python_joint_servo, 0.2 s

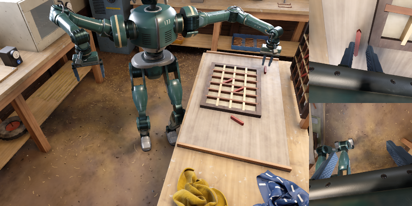R joints -8 118 17 110 -61 87 -155, 370 -388 1071, 0 0 -100, 0 -100 0, 110. L joints 101 107 -106 80 -92 83 -61, 237 683 877, 0 0 -100, -57 -82 0, 27. Torso joints 363. Base. Camera 1356 -236 1715, -74 12 -67, 20 98 -5
right.servo_j([-0.146, 2.065, 0.291, 1.915, -1.071, 1.516, -2.701])
right.gripper.move(0.110)
left.servo_j([1.755, 1.869, -1.851, 1.391, -1.603, 1.455, -1.070])
left.gripper.move(0.027)
torso.move(0.363)
base.move(0.000, 0.000, 0.000)

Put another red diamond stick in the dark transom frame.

left.servo_j([1.746, 1.861, -1.876, 1.332, -1.583, 1.421, -1.062])
